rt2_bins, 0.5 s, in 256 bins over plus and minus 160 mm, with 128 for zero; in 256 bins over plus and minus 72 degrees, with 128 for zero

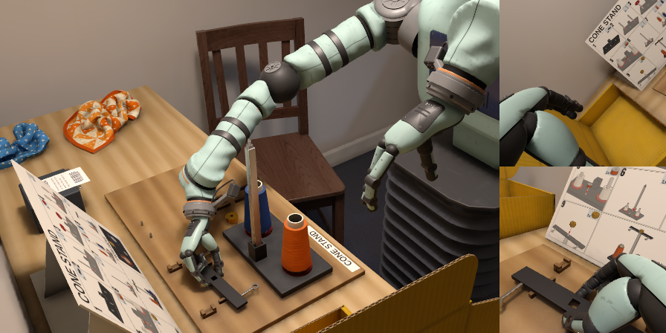R 653 -36 27, -20 56 -81, 94 33 0, 9, tips 13 24 104, 13 55 105, 6 37 55. L 500 269 359, 0 0 -100, -100 0 0, 81, tips 13 10 103, 18 -89 104, 3 -90 105. Base. Camera 892 671 747, -36 -76 -54, -88 46 -6

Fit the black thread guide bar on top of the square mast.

0 128 128 132 128 128 128 255 128 128 128 128 128 128 128 129 126 128 128 128 128 128 128 0 128 128 128 128 128 128 128 128 128 128 128 128
